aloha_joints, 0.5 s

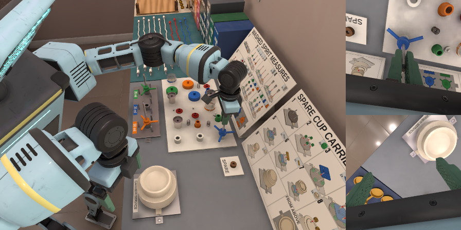R joints 141 14 -91 85 -69 96 -108, 497 -22 237, 0 0 -100, 0 100 0, 110. L joints -53 139 81 56 97 -90 44, 642 401 102, -1 0 -100, -49 87 0, 7. Torso joints 376. Base. Camera 737 -219 755, -31 63 -71, 91 41 -4
[-0.933, 2.424, 1.413, 0.976, 1.693, -1.570, 0.763, 0.06, 2.461, 0.243, -1.580, 1.484, -1.211, 1.682, -1.882, 1.00, 0.376, 0.000, 0.000, 0.000]

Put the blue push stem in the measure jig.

[-0.828, 2.447, 1.411, 0.933, 1.722, -1.674, 0.745, 0.00, 2.461, 0.243, -1.580, 1.484, -1.211, 1.681, -1.882, 1.00, 0.376, 0.000, 0.000, 0.000]
